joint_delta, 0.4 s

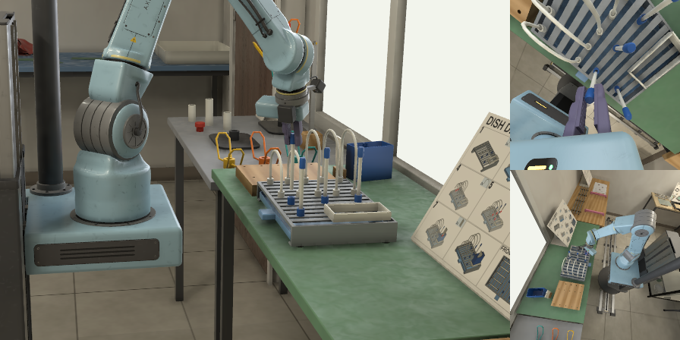R joints -44 20 -51 132 41 44 70, 444 53 160, 18 23 -96, 78 -62 0, 12. Torso joints 480. Base. Camera -33 -1624 538, 22 94 -25, 98 -22 2

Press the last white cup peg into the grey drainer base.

R510508509505521492486488 B500500500
